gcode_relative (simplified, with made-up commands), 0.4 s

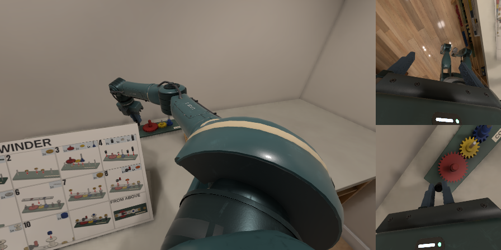R 579 -558 87, 3 -30 -95, -100 -9 -1, 19. L 306 294 338, 0 0 -100, 0 -100 0, 110. Base. Head -66 34. Camera 66 -81 492, 34 -75 -56, -91 -41 0

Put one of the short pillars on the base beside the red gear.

T1 G91 G1 X-0.5 Y0.1 Z-28.3 A0.0 B0.0 C0.0 S8.9
